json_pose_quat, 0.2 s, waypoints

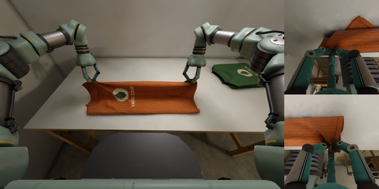R 544 -292 926, -37 0 -93, -47 -86 19, 4, tips 0 -12 144, 8 3 142, -8 3 143. L 544 297 933, -29 0 -96, 47 -87 -15, 3, tips 0 11 144, 8 -5 143, -8 -4 143. Base. Head 0 48. Camera 106 0 1300, 67 0 -75, 0 -100 0
{"right": {"position": [0.544, -0.292, 0.926], "rotation": [0.048, 0.947, -0.258, -0.184], "gripper": 0.004, "thumb": [0.000, -0.012, 0.144], "index": [0.008, 0.003, 0.142], "middle": [-0.008, 0.003, 0.143]}, "left": {"position": [0.544, 0.297, 0.933], "rotation": [0.039, -0.956, -0.254, 0.144], "gripper": 0.003, "thumb": [0.000, 0.011, 0.144], "index": [0.008, -0.005, 0.143], "middle": [-0.008, -0.004, 0.143]}, "base": [0.000, 0.000, 0.000], "head": [0.001, 0.836]}

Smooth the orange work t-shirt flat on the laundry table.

{"right": {"position": [0.512, -0.292, 0.924], "rotation": [0.059, 0.939, -0.255, -0.225], "gripper": 0.006, "thumb": [0.000, 0.005, 0.134], "index": [-0.013, -0.008, 0.127], "middle": [0.013, -0.007, 0.127]}, "left": {"position": [0.515, 0.298, 0.931], "rotation": [0.042, -0.954, -0.253, 0.157], "gripper": 0.009, "thumb": [0.000, -0.006, 0.134], "index": [-0.013, 0.007, 0.128], "middle": [0.012, 0.007, 0.128]}, "head": [-0.001, 0.836]}
